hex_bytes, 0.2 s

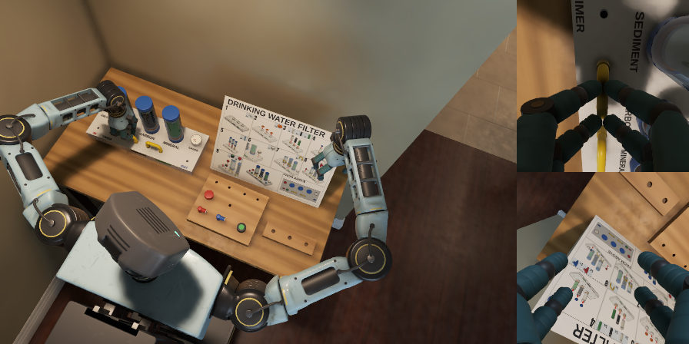R 289 1013 483, 0 100 0, -95 0 -32, 60, tips 19 -38 131, 19 38 131, -19 38 131, -19 -38 131. L -372 1230 702, 0 100 0, 34 0 94, 1, tips 19 9 132, 19 -9 131, -19 -8 131, -19 8 131. Base. Camera 1322, 7 91 42, 100 -8 0

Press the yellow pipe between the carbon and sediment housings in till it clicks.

8008008008008008007728008008008008008008008008008008008008077F9855800800800FD2800800800800800800800800800800800800800800800
